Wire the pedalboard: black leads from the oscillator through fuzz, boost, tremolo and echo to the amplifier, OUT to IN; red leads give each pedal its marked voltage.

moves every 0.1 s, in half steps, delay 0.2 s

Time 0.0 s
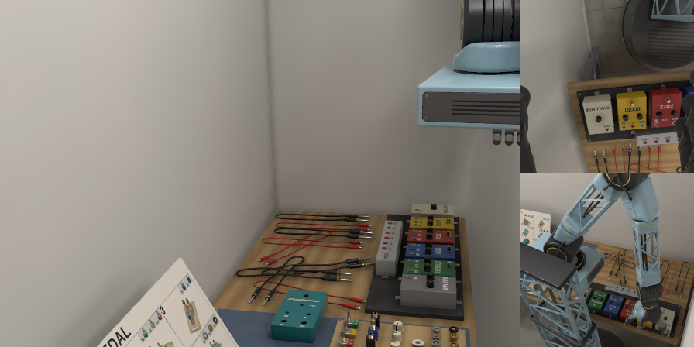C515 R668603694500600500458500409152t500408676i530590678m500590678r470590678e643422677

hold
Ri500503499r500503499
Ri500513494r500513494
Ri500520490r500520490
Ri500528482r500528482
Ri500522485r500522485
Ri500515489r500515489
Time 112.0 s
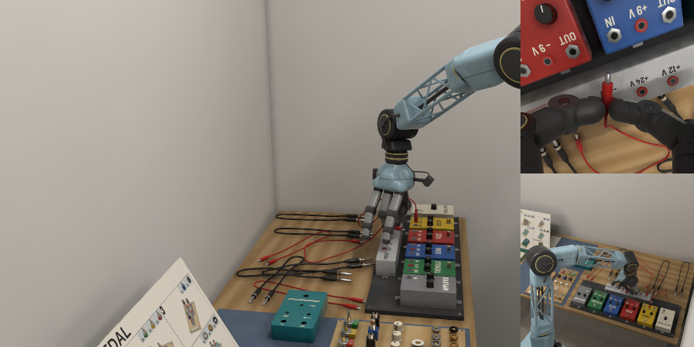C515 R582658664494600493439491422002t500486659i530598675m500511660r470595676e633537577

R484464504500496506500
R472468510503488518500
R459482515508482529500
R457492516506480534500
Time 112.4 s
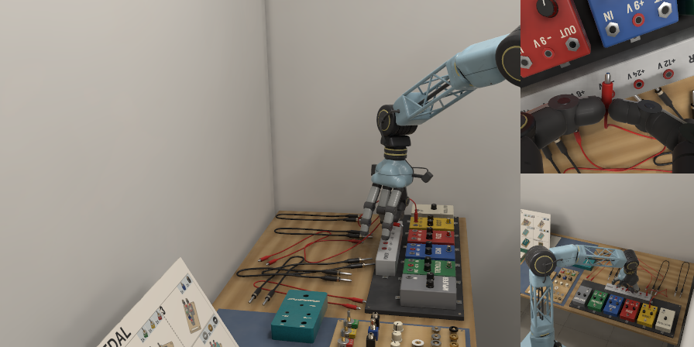C515 R580654665492599493440490421002t500486659i530595676m500511660r470594676e634536577

R459498515505478537500
R459506517503478538500
R462512513502480536500
R470532512501484534500
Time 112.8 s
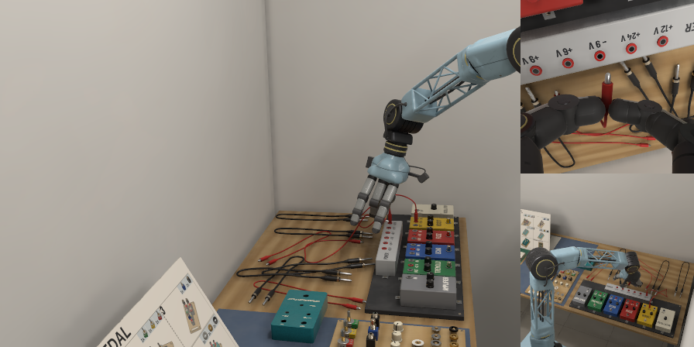C515 R570652668471595495456481412002t500486659i530595676m500511660r470594676e641533582

R482550510499488529500
R500556504499492518500
R513552499
R519530494
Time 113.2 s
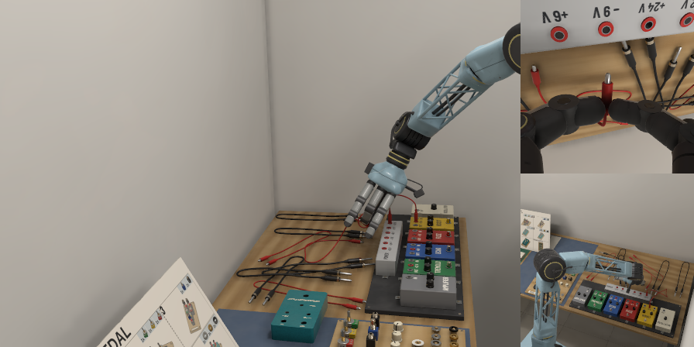C515 R563658670450586490472473408002t500486659i530595676m500511660r470594676e641534592

R519510494
R516496498
R511494500
R509492501
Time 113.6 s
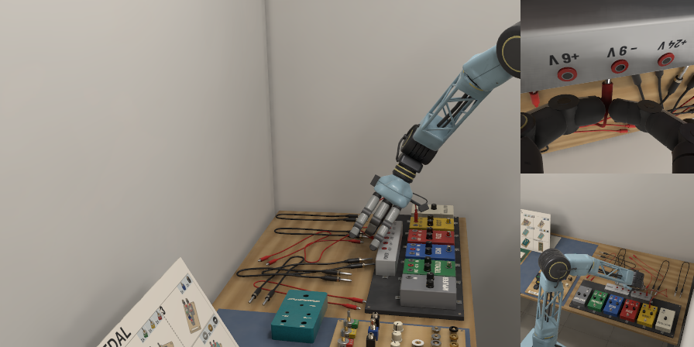C515 R567665669448584489475473407002t500486659i530595676m500511660r470594676e641535594

R509490501499500498500
R509490501495496489500
R506492500493492479500
R500496500490490465500
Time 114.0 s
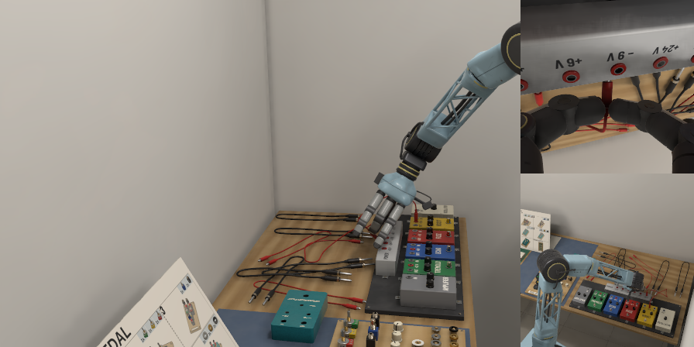C515 R569663669448585489474472407002t500486659i530595676m500511660r470594676e643534594

R498498501488488455500
R496500502488486451500
R496498502488486451500
R496498502488486451500
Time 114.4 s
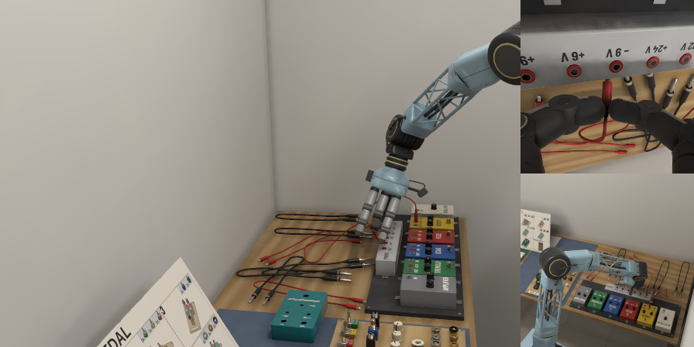C515 R570662669470593480475472407002t500486659i530595676m500511660r470594676e633539593

R496502500486486450500
R496502500486486450500
R494504500487486453500
R496502500492492471500
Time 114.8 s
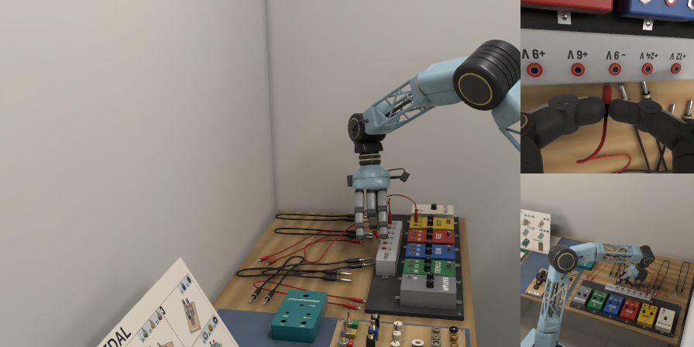C515 R570661669507595470475473407002t500486659i530595677m500511660r470594676e616552596

hold
hold
hold
hold
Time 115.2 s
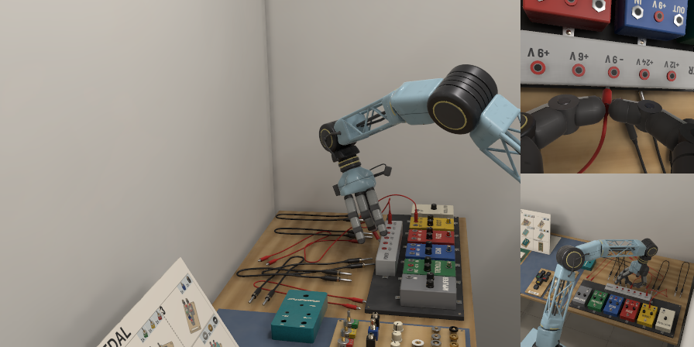C515 R570662669529589466474473407002t500486659i530595677m500511660r470594676e606562599

R502500499
Rt500506497i500502499m500492496r500502499
Rt500510494i500506497m500485491r500506497e512492512
R500500500t500515490i500505497m500477485e520486522
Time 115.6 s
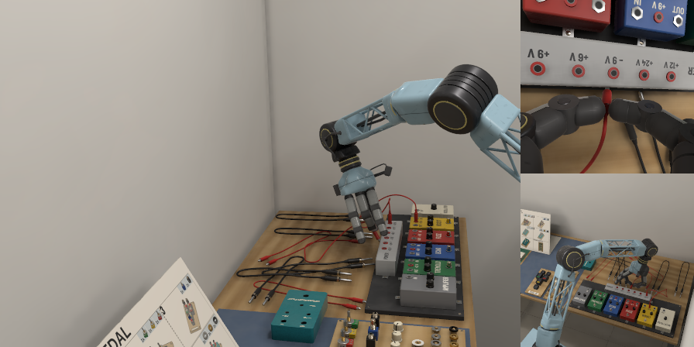C515 R570662669529589466474473407002t500486659i530595677m500511660r470594676e606562599

Rt500516489i500501499m500476483r500502499e523484525
Ri500498501r500498501e523484525
Ri500497502r500496502e523486525
Ri500497501e523486525
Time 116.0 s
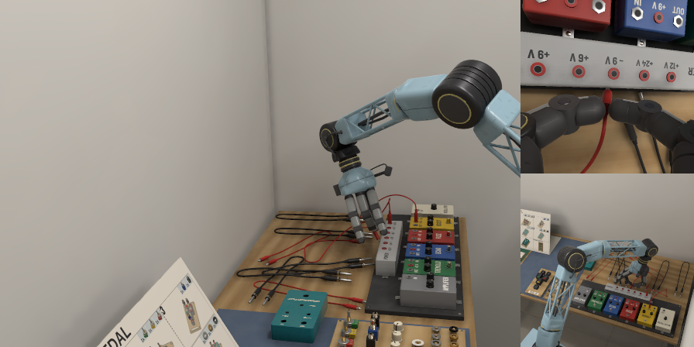C515 R570662669529589465474473407002t500486659i530599674m500511661r470599674e609560603

R498498501m500475483e525486524
R495486504505508507500e518484501
R488474503510518513500
R488450498521530519500
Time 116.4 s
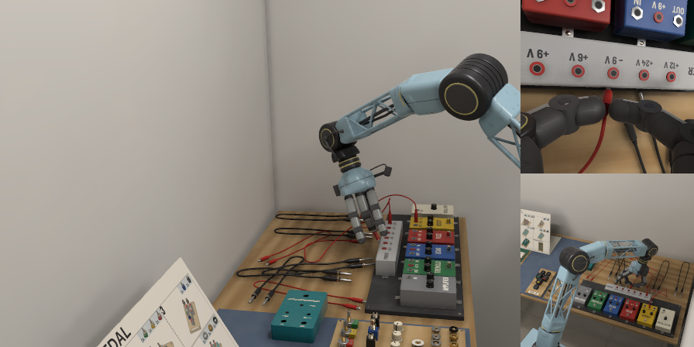C515 R570662669529589466474473407002t500486659i530595676m500511660r470596676e614557608

R494430500530538524500
R501426491532540526500
R507436486532538524500
R519456479532534519500
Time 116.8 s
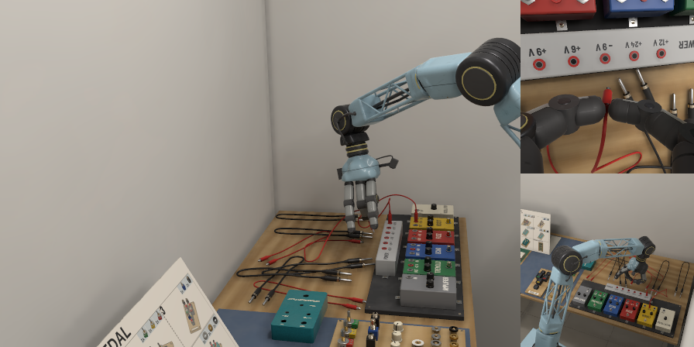C515 R567652670511596475458482411002t500486659i530595676m500511661r470595676e623546599

R530476468530530516500
R533494465530528514500e598448444
R528520469524520510500e567468459
R518536480515512505500e523490473
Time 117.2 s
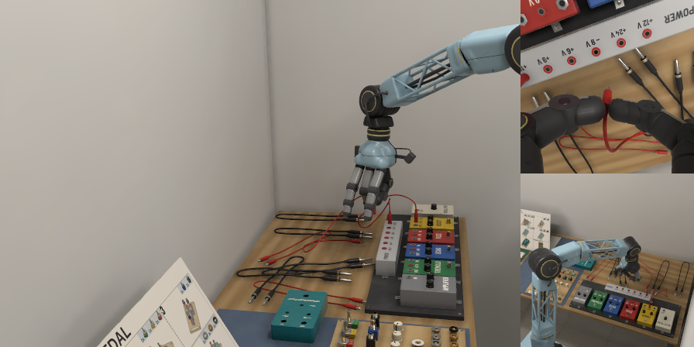C515 R571642666492600498438493422002t500486659i530595676m500511661r470595676e643532583

R505530491
hold
hold
hold
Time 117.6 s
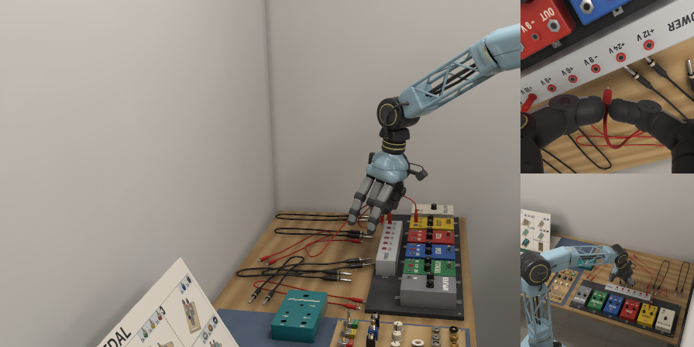C515 R575648661488599511430499429002t500486659i530595676m500511661r470595676e652528577

hold
hold
hold
hold
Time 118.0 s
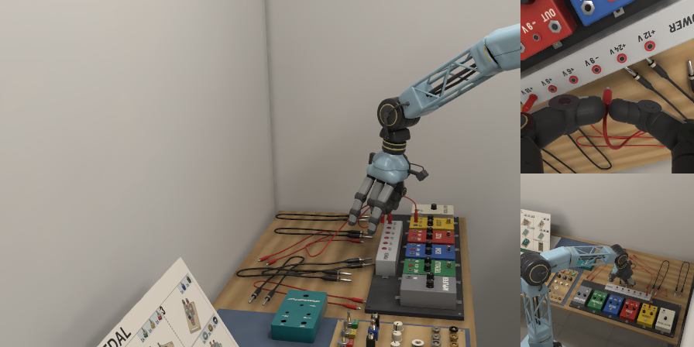C515 R575647662488599511430499429002t500486659i530595676m500511661r470595676e652528577

hold
hold
hold
hold
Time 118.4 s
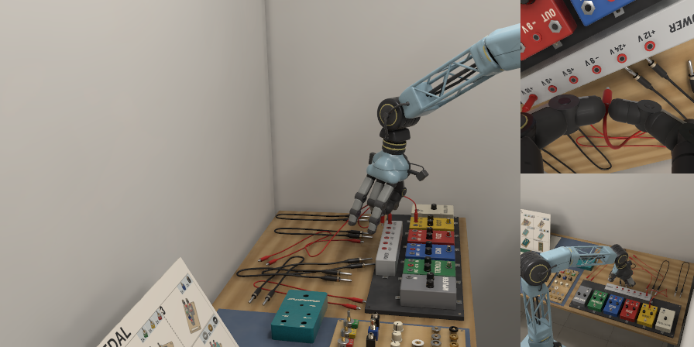C515 R575647662488599511430499429002t500486659i530595676m500511661r470595676e652528577

hold
hold
hold
hold
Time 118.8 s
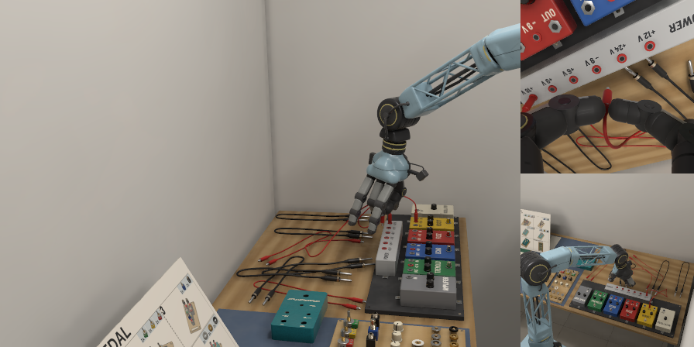C515 R575647662488599511430499429002t500486659i530595676m500511661r470595676e652528577

hold
hold
hold
hold
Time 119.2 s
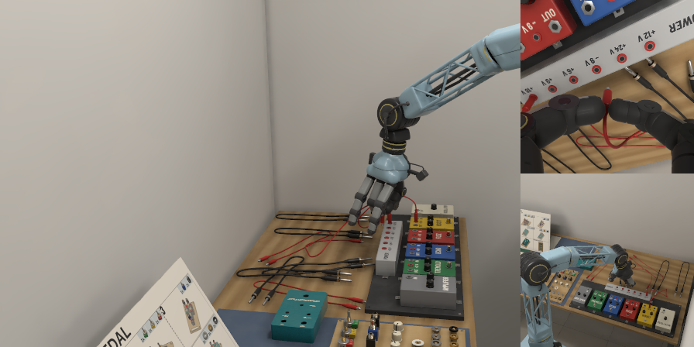C515 R575647662488599511430499429002t500486659i530595676m500511661r470595676e652528577

hold
hold
hold
hold
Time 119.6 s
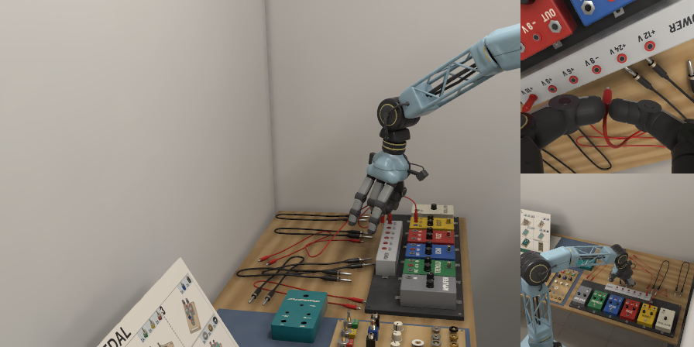C515 R575647662488599511430499429002t500486659i530595676m500511661r470595676e652528577

hold
hold
hold
hold
